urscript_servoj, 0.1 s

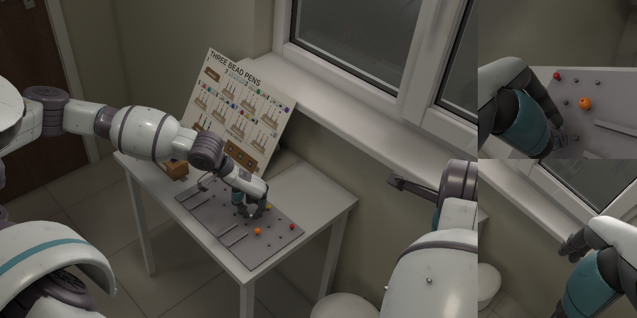R joints 63 103 -20 109 95 -64 16, 594 -582 1175, -1 0 -100, 100 0 -1, 119, tips 21 -14 152, 30 130 154, 6 130 155. L joints 95 32 -87 96 58 -44 17, 732 -66 760, 2 -4 -100, -59 81 -4, 0, tips 21 -45 153, 24 -73 155, 9 -55 79. Torso joints 418. Base. Camera -16 -640 1823, 57 47 -67, 64 -77 0
servoj([1.0943, 1.7936, -0.3539, 1.9095, 1.6624, -1.1234, 0.2831]) # right
rq_move(0) # right
set_thumb([0.021, -0.014, 0.152]) # right
set_index([0.030, 0.130, 0.154]) # right
set_middle([0.006, 0.130, 0.155]) # right
servoj([1.6520, 0.5515, -1.5192, 1.6831, 1.0108, -0.7748, 0.2948]) # left
rq_move(255) # left
set_thumb([0.021, -0.045, 0.153]) # left
set_index([0.024, -0.073, 0.155]) # left
set_middle([0.009, -0.055, 0.079]) # left
set_torso([0.418])
set_base([0.000, 0.000, 0.0000])

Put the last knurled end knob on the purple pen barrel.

servoj([1.6571, 0.5532, -1.5170, 1.6872, 1.0159, -0.7803, 0.2946]) # left
set_thumb([0.022, -0.051, 0.151]) # left
set_index([0.025, -0.066, 0.153]) # left
